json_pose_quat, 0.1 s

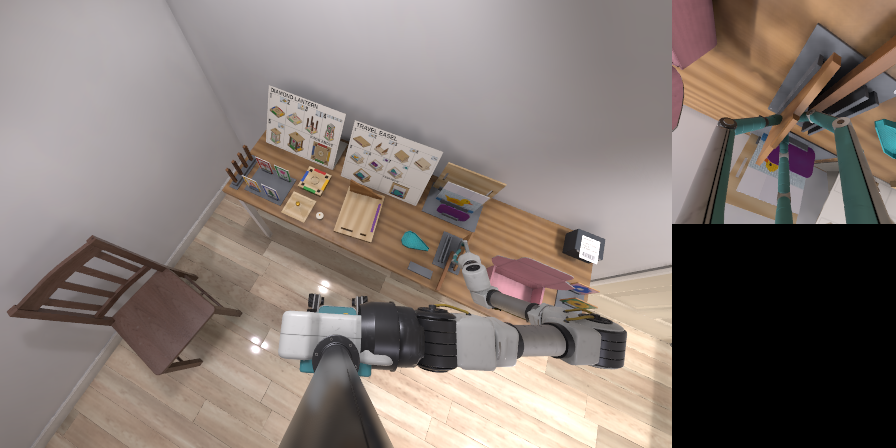R 399 -562 57, 59 -25 -77, 39 92 0, 14, tips 0 -9 199, 14 8 199, -14 8 199. Base. Camera 28 -10 1235, 36 3 -93, 6 -100 -1
{"arm": {"position": [0.399, -0.562, 0.057], "rotation": [0.333, 0.186, 0.922, -0.067], "gripper": 0.014, "thumb": [0.000, -0.009, 0.199], "index": [0.014, 0.008, 0.199], "middle": [-0.014, 0.008, 0.199]}, "base": [0.000, 0.000, 0.000]}

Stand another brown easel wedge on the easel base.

{"arm": {"position": [0.398, -0.560, 0.079], "rotation": [0.334, 0.184, 0.922, -0.068], "gripper": 0.001, "thumb": [0.000, 0.005, 0.193], "index": [0.010, -0.004, 0.196], "middle": [-0.011, -0.005, 0.197]}}
